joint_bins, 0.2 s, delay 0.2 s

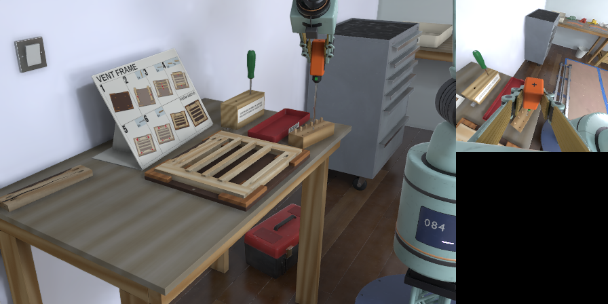R joints 57 5 131 -46 68 135, 49 -446 294, -68 -18 -72, -26 97 0, 41. Torso joints 23. Camera 1458 133 627, -77 -50 -40, -54 84 -1

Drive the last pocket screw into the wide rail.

128 129 129 127 126 130 46 128
